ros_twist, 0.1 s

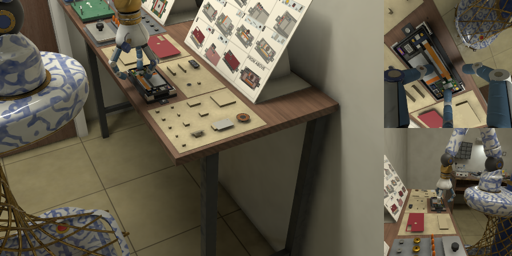R 373 40 838, 1 -6 -100, -50 86 -6, 64, tips 0 -39 141, 34 19 140, -37 21 142. Base. Camera 36 -980 1436, 36 72 -60, 89 -45 -2

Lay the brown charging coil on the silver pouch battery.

twist: {linear: {x: 0.002, y: 0.003, z: 0.005}, angular: {x: 0.00, y: 0.00, z: 0.00}}
gripper: {position: 0.062}
thumb: {thumb_x: 0.000, thumb_y: 0.000, thumb_z: 0.000}
index: {index_x: 0.000, index_y: 0.000, index_z: 0.000}
middle: {middle_x: 0.000, middle_y: 0.000, middle_z: 0.000}
cmd_vel: {linear: {x: 0.000, y: 0.000}, angular: {z: 0.00}}
